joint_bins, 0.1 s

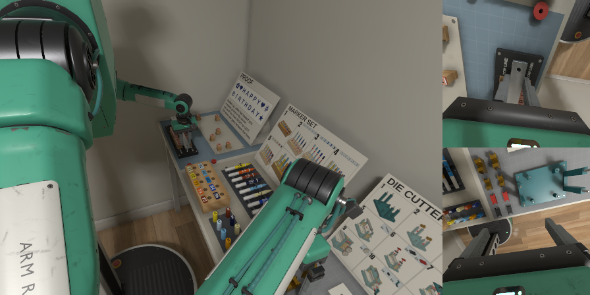R joints -3 60 -6 122 60 -98 31, 406 -424 267, 0 0 -100, 0 -100 0, 110. L joints -9 42 -23 108 31 -84 -58, 365 355 53, -1 6 -100, -100 -5 1, 25. Torso joints 880. Base. Camera 186 -626 740, 28 76 -59, 94 -34 1

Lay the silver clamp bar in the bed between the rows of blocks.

128 128 128 128 128 128 128 255 128 128 128 126 128 129 127 0 128 128 128 128
